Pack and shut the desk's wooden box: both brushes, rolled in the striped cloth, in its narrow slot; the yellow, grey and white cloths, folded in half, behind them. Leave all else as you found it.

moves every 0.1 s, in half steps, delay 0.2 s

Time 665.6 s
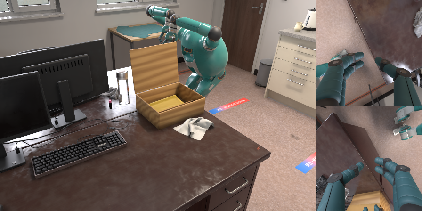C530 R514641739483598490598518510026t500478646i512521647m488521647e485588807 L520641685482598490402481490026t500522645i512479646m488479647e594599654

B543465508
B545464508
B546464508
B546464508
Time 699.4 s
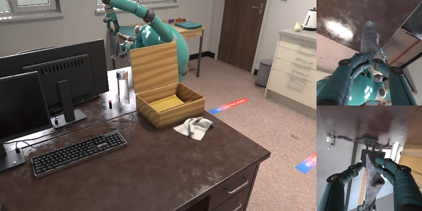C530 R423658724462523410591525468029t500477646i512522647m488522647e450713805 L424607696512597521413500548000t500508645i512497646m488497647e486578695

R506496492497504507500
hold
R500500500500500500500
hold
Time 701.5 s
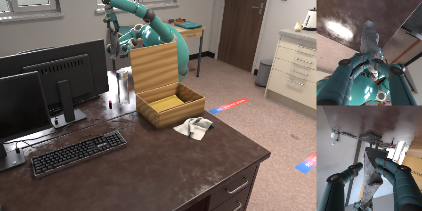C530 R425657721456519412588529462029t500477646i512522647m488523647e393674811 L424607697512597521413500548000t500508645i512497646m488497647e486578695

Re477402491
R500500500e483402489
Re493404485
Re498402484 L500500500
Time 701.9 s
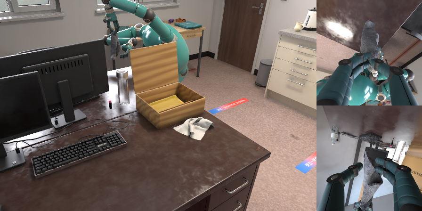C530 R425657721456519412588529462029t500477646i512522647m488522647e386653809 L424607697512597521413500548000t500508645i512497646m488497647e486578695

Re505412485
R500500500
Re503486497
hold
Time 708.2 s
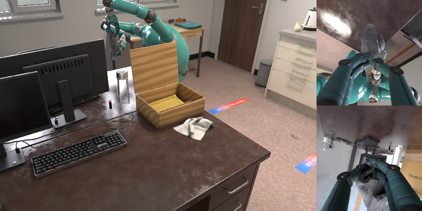C530 R415652712466537414593526474000t500494646i512505647m488504648e384619815 L425610696510596526407499536000t500508645i512497646m488497647e489579691

R491466512522490487500 L503512495506482499500
R490468510522490487500 L503512495506484499500
R488470511522490489500 L503512495504484499500e516510480
R488468511520492489500 L503510495504482499500
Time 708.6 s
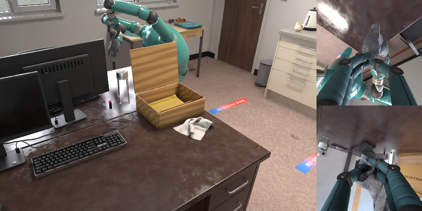C530 R413645715476553418597521485000t500494646i512505647m488504648e386607823 L426613695507595531403499524000t500508645i512497646m488497647e492580688

R490468510520492487500 L503512493504482499500
R490470510522490487500 L503512495504484499500
R488470511522490489500 L503512495504484501500e516510482
R490470510522490489500 L505512495504482501500e520512479
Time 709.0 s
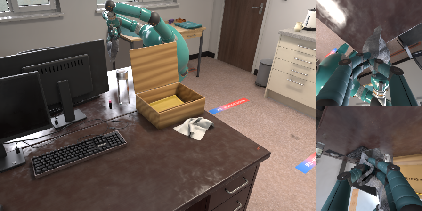C530 R411639717487566426599514495000t500494646i512505647m488504648e388600827 L426616694503594534401500511000t500508645i512497646m488497647e495581685

R492472510520490489500 L505512495504484499500e514514480
R494474508516490490500 L503508495504486499500e511512485
R495480507515492493500 L502508498504488499500e509510488
R495484505511496493500 L502506498502492500500e506510488
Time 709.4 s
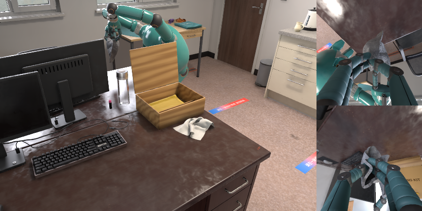C530 R409632720498578437600505504000t500494646i512505647m488504648e389598826 L427618693499593537400500498000t500508645i512497646m488497647e499584681

R497490503505498497500 L502504498502496500500
hold
hold
hold
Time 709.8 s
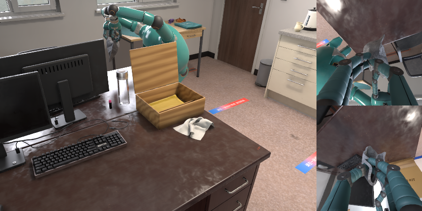C530 R408629721505582444600500509000t500494646i512505647m488504648e390597824 L427620692497592539400500491000t500508645i512497646m488497647e500586678

hold
hold
Lt500486493i500510495m500511495
Lt500495497i500501498m500502498
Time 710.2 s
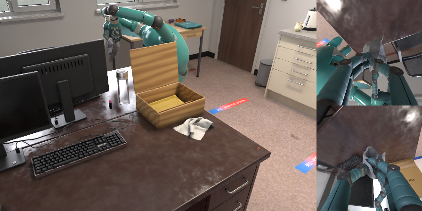C530 R408629721505582444600500509000t500494646i512505647m488504648e390597824 L427620692497592539400500491000t500508645i512497646m488497647e500586678

Lt500508500i500488500m500489500
Lt500514500i500483500m500483500
Lt500516501i500483501m500482500
Lt500509501i500490501m500489501
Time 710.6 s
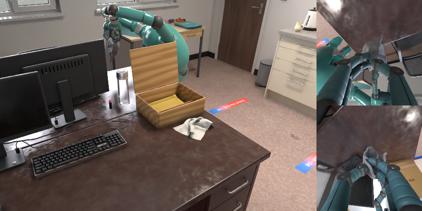C530 R408629721505582444600500509000t500494646i512505647m488504648e390597824 L427620692497592539400500491000t500509644i512494646m488495646e500586678

Lm500496500
Li500499500
Lt500499500
hold
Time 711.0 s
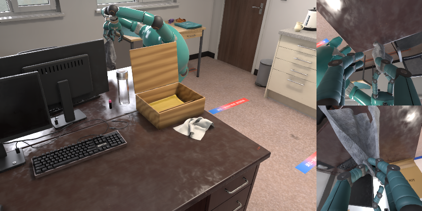C530 R408629721505582444600500509000t500494646i512505647m488504648e390597824 L427620692497592539400500491027t500523645i512479647m488479647e500586678

hold
hold
hold
hold
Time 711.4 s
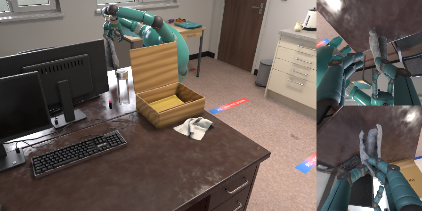C530 R408629721505582444600500509000t500494646i512505647m488504648e390597824 L427620692497592539400500492027t500522646i512479647m488479646e500586678

hold
hold
hold
hold
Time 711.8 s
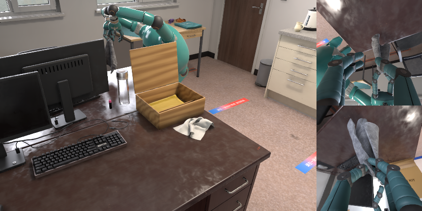C530 R408629721505582444600500509000t500494646i512505647m488504648e390597824 L427620692497592539400500492026t500522646i512479647m488479646e500586678

hold
hold
hold
hold
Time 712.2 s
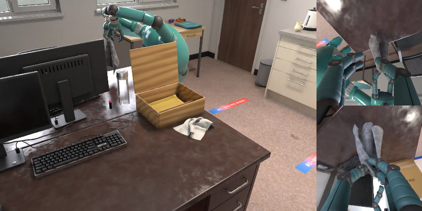C530 R408629721505582444600500509000t500494646i512505647m488504648e390597824 L427620692497592539400500491026t500522646i512479647m488479646e500586678

hold
hold
hold
hold
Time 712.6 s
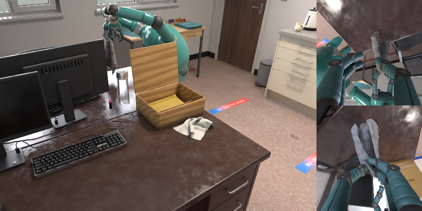C530 R408629721505582444600500509000t500494646i512505647m488504648e390597824 L427620692497592539400500491026t500522646i512479647m488479646e500586678

hold
hold
hold
hold
